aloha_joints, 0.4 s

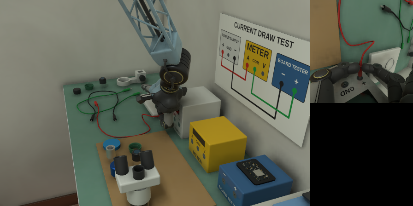R joints 38 60 19 93 31 31 -116, 782 -162 804, 27 46 -85, 40 75 53, 2, tips 0 -16 157, 30 126 156, 0 10 160, -30 126 155. Torso joints 549. Camera 102 -793 1321, 64 62 -45, 69 -72 -1
[0.656, 1.039, 0.336, 1.624, 0.539, 0.542, -2.025, 0.02, 0.000, -0.016, 0.157, 0.030, 0.126, 0.156, 0.000, 0.010, 0.160, -0.030, 0.126, 0.155, 0.549]

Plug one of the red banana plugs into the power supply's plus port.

[0.657, 1.022, 0.329, 1.665, 0.567, 0.541, -2.066, 0.00, 0.000, 0.003, 0.145, 0.030, 0.125, 0.156, 0.000, -0.020, 0.137, -0.030, 0.126, 0.155, 0.549]
